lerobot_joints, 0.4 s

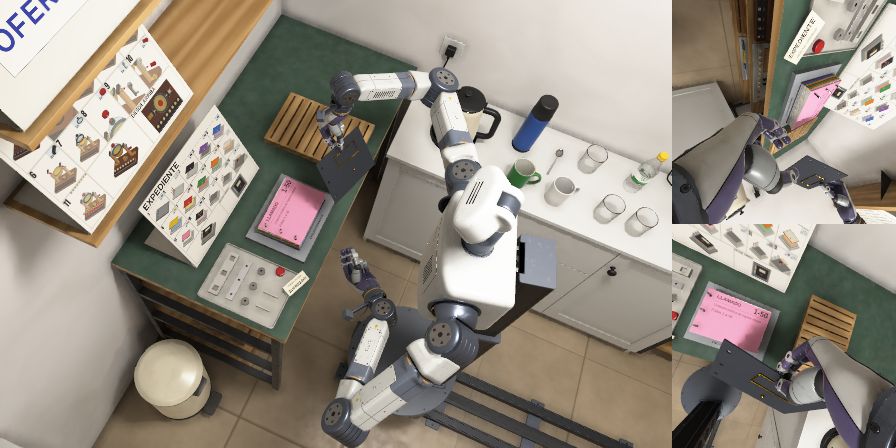R joints 69 76 -55 110 92 -102 62, 425 -360 273, -49 34 -80, 73 -35 -59, 0, tips 15 41 123, 24 52 125, 6 53 124, -10 43 56, -22 42 51. L joints 46 38 -107 133 -37 -47 -107, 332 -73 161, 44 -82 35, -27 25 93, 38, tips 15 -20 124, 24 -73 126, 6 -74 126, -10 -40 66, -21 -39 60. Torso joints 777. Camera 398 646 1703, -1 -46 -89, -98 -17 10
{"right_j1.pos": 69.2, "right_j2.pos": 75.8, "right_j3.pos": -54.8, "right_j4.pos": 109.6, "right_j5.pos": 91.8, "right_j6.pos": -101.9, "right_j7.pos": 61.6, "right_grip.pos": 0, "right_thumb_x.pos": 15.0, "right_thumb_y.pos": 41.2, "right_thumb_z.pos": 123.3, "right_index_x.pos": 24.1, "right_index_y.pos": 52.5, "right_index_z.pos": 125.1, "right_middle_x.pos": 6.4, "right_middle_y.pos": 52.7, "right_middle_z.pos": 124.2, "right_ring_x.pos": -9.8, "right_ring_y.pos": 42.7, "right_ring_z.pos": 56.0, "right_little_x.pos": -21.9, "right_little_y.pos": 41.5, "right_little_z.pos": 51.3, "left_j1.pos": 45.5, "left_j2.pos": 37.6, "left_j3.pos": -106.6, "left_j4.pos": 133.3, "left_j5.pos": -37.0, "left_j6.pos": -46.8, "left_j7.pos": -107.3, "left_grip.pos": 40, "left_thumb_x.pos": 15.1, "left_thumb_y.pos": -20.1, "left_thumb_z.pos": 124.0, "left_index_x.pos": 23.9, "left_index_y.pos": -73.1, "left_index_z.pos": 125.5, "left_middle_x.pos": 6.1, "left_middle_y.pos": -73.8, "left_middle_z.pos": 125.6, "left_ring_x.pos": -9.8, "left_ring_y.pos": -40.4, "left_ring_z.pos": 65.7, "left_little_x.pos": -21.4, "left_little_y.pos": -38.9, "left_little_z.pos": 59.6, "t1.pos": 777.1}

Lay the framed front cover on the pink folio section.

{"right_j1.pos": 68.1, "right_j2.pos": 58.0, "right_j3.pos": -58.5, "right_j4.pos": 100.7, "right_j5.pos": 102.3, "right_j6.pos": -106.6, "right_j7.pos": 82.4, "right_grip.pos": 0, "right_thumb_x.pos": 21.0, "right_thumb_y.pos": 80.3, "right_thumb_z.pos": 99.3, "right_index_x.pos": 18.1, "right_index_y.pos": 31.5, "right_index_z.pos": 114.2, "right_middle_x.pos": 4.2, "right_middle_y.pos": 33.8, "right_middle_z.pos": 112.3, "right_ring_x.pos": -9.9, "right_ring_y.pos": 42.8, "right_ring_z.pos": 55.7, "right_little_x.pos": -21.2, "right_little_y.pos": 40.7, "right_little_z.pos": 52.2, "left_j1.pos": 46.0, "left_j2.pos": 36.9, "left_j3.pos": -106.3, "left_j4.pos": 132.4, "left_j5.pos": -37.5, "left_j6.pos": -45.9, "left_j7.pos": -107.5, "left_grip.pos": 40, "left_thumb_x.pos": 15.5, "left_thumb_y.pos": -19.7, "left_thumb_z.pos": 124.1, "left_index_x.pos": 24.1, "left_index_y.pos": -73.7, "left_index_z.pos": 125.7, "left_middle_x.pos": 6.3, "left_middle_y.pos": -74.5, "left_middle_z.pos": 125.8, "left_ring_x.pos": -9.9, "left_ring_y.pos": -40.6, "left_ring_z.pos": 65.4, "left_little_x.pos": -20.8, "left_little_y.pos": -38.9, "left_little_z.pos": 59.0, "t1.pos": 777.8}
